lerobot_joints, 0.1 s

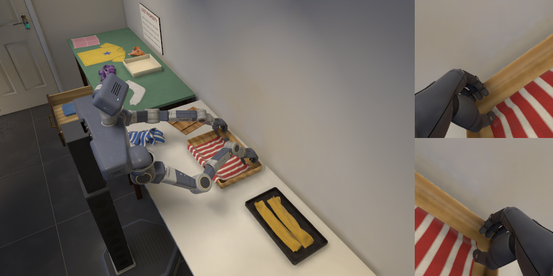R joints 13 59 -56 45 24 -48 32, 737 -139 867, 14 0 -99, 99 0 14, 32, tips 15 24 124, 21 70 125, 4 71 125, -13 71 121, -27 73 109. L joints 19 63 -68 45 33 -44 34, 739 165 867, 14 0 -99, -99 0 -14, 32, tips 15 -23 124, 21 -70 125, 4 -70 125, -13 -71 122, -27 -73 109. Torso joints 596. Base. Camera -112 -1096 2159, 38 65 -66, 86 -51 0
{"right_j1.pos": 13.1, "right_j2.pos": 59.2, "right_j3.pos": -56.5, "right_j4.pos": 44.8, "right_j5.pos": 23.9, "right_j6.pos": -47.9, "right_j7.pos": 31.9, "right_grip.pos": 33, "right_thumb_x.pos": 15.1, "right_thumb_y.pos": 23.6, "right_thumb_z.pos": 124.3, "right_index_x.pos": 20.9, "right_index_y.pos": 70.3, "right_index_z.pos": 125.3, "right_middle_x.pos": 3.8, "right_middle_y.pos": 70.6, "right_middle_z.pos": 125.4, "right_ring_x.pos": -12.6, "right_ring_y.pos": 70.7, "right_ring_z.pos": 121.2, "right_little_x.pos": -27.4, "right_little_y.pos": 72.9, "right_little_z.pos": 108.9, "left_j1.pos": 18.7, "left_j2.pos": 62.8, "left_j3.pos": -68.3, "left_j4.pos": 45.5, "left_j5.pos": 32.7, "left_j6.pos": -44.4, "left_j7.pos": 33.6, "left_grip.pos": 33, "left_thumb_x.pos": 15.4, "left_thumb_y.pos": -23.1, "left_thumb_z.pos": 124.2, "left_index_x.pos": 21.1, "left_index_y.pos": -69.9, "left_index_z.pos": 125.1, "left_middle_x.pos": 4.1, "left_middle_y.pos": -70.4, "left_middle_z.pos": 125.0, "left_ring_x.pos": -12.6, "left_ring_y.pos": -70.8, "left_ring_z.pos": 122.0, "left_little_x.pos": -27.4, "left_little_y.pos": -72.6, "left_little_z.pos": 109.4, "t1.pos": 595.7, "forward.pos": 0.0, "left.pos": 0.0, "turn_left.pos": 0.0}

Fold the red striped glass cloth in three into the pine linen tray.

{"right_j1.pos": 13.2, "right_j2.pos": 59.1, "right_j3.pos": -56.5, "right_j4.pos": 45.2, "right_j5.pos": 23.6, "right_j6.pos": -48.1, "right_j7.pos": 32.1, "right_grip.pos": 33, "right_thumb_x.pos": 15.0, "right_thumb_y.pos": 23.2, "right_thumb_z.pos": 124.4, "right_index_x.pos": 21.1, "right_index_y.pos": 70.4, "right_index_z.pos": 125.5, "right_middle_x.pos": 3.8, "right_middle_y.pos": 71.0, "right_middle_z.pos": 125.3, "right_ring_x.pos": -12.6, "right_ring_y.pos": 70.8, "right_ring_z.pos": 121.1, "right_little_x.pos": -27.7, "right_little_y.pos": 72.3, "right_little_z.pos": 109.1, "left_j1.pos": 18.6, "left_j2.pos": 62.9, "left_j3.pos": -68.2, "left_j4.pos": 45.5, "left_j5.pos": 32.8, "left_j6.pos": -44.5, "left_j7.pos": 33.5, "left_grip.pos": 33, "left_thumb_x.pos": 15.4, "left_thumb_y.pos": -23.3, "left_thumb_z.pos": 124.2, "left_index_x.pos": 21.1, "left_index_y.pos": -70.3, "left_index_z.pos": 125.1, "left_middle_x.pos": 3.9, "left_middle_y.pos": -70.9, "left_middle_z.pos": 124.9, "left_ring_x.pos": -12.7, "left_ring_y.pos": -71.0, "left_ring_z.pos": 122.0, "left_little_x.pos": -27.8, "left_little_y.pos": -72.0, "left_little_z.pos": 109.4, "t1.pos": 595.7, "forward.pos": 0.0, "left.pos": -0.1, "turn_left.pos": 0.0}
